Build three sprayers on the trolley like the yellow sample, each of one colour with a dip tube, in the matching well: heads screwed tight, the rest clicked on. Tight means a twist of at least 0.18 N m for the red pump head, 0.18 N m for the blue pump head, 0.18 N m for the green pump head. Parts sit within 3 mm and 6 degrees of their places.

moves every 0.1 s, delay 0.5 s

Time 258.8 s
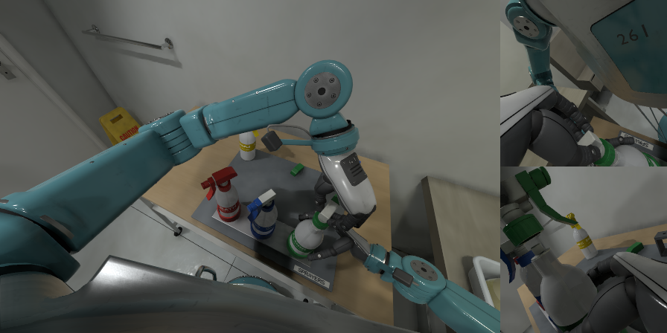C552 R537618282405531499498500600087t515496625i521597625m504597625e619578202 L536577280502600497445503583013t514471624i520441624m503445625e460558314

L501508504
L502504507
L500501506
L496500502
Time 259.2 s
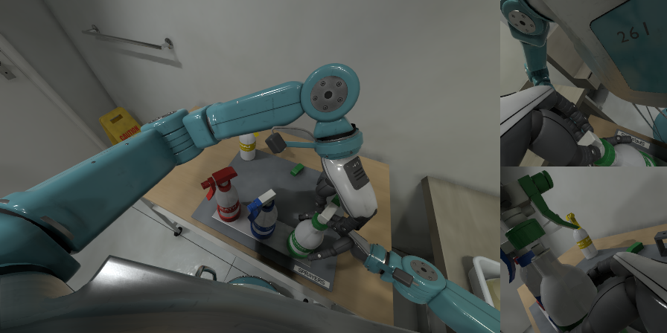C552 R537618282405531499498500600087t515496625i521597625m504597625e619578202 L536579280498600500445499584013t514471624i520441624m503445625e462557313

L493500499
L493500496e493498503
L496500494
L498500493
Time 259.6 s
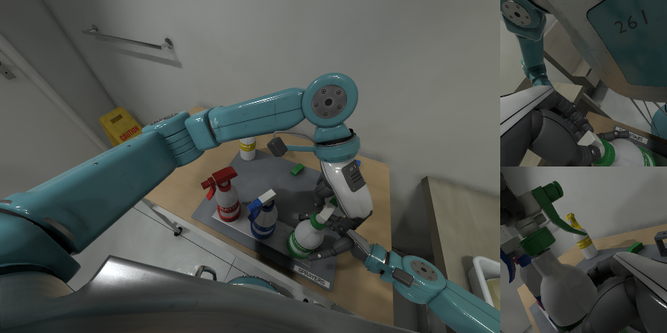C552 R537618282405531499499500600087t515496625i521597625m504597625e619578202 L537581282498600500445499584013t514471624i520441624m503445625e462558313

L501499493
L504500493
L507500495
L508500498
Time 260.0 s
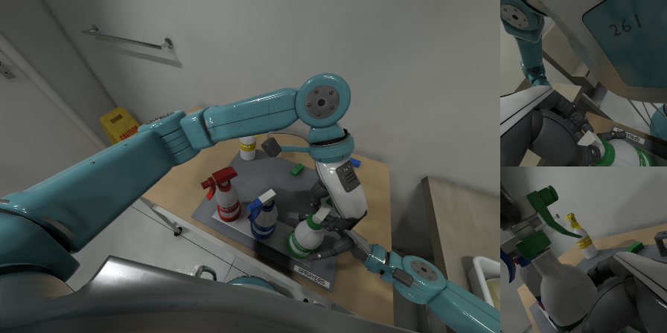C552 R537617282405531499498500600087t515496625i521597625m504597625e619578202 L534581281498600500445499584013t514471624i520441624m503445625e460558314

L507499502
L506500504
L504500506
L502500507
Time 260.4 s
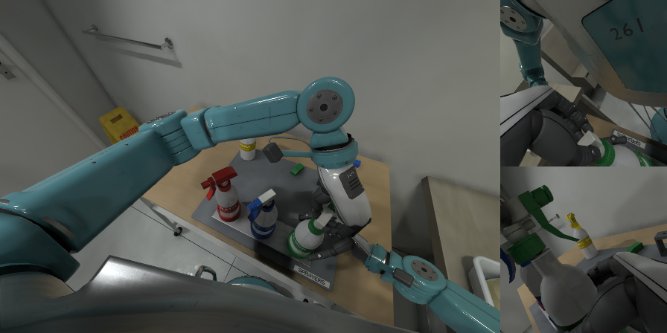C552 R537617282405531499498500600087t515496625i521597625m504597625e619578202 L535581278498600500445498584013t514471624i520441624m503445625e460558314

L499499508
L496500506
L495500500
L495500494501500501500
